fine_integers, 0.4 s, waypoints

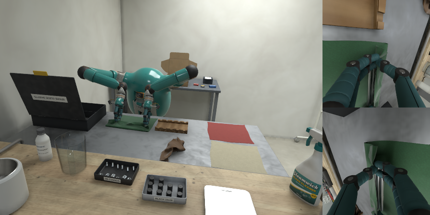R 514 -97 36, 56 0 -83, -83 0 -56, 0, tips 0 -6 146, 12 5 147, -12 4 148. L 518 103 36, 57 0 -82, 82 1 57, 0, tips 0 6 146, 12 -1 146, -12 -5 148. Base. Camera 1723 395 621, -92 -15 -36, -17 99 3
51426,-9745,3604,-18810,18765,-5796,0,0,-603,14607,1152,458,14737,-1152,433,14770,51828,10270,3649,18682,18832,5893,0,0,608,14587,1151,-85,14602,-1152,-525,14776,0,0,0

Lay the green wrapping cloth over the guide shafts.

50429,-9807,3597,-18872,18834,-5665,0,0,1224,13632,1152,-1023,14041,-1152,-1142,13984,50826,10460,3546,18799,18931,5770,0,0,-168,14243,1151,248,14451,-1152,244,14466,-1,-8,0
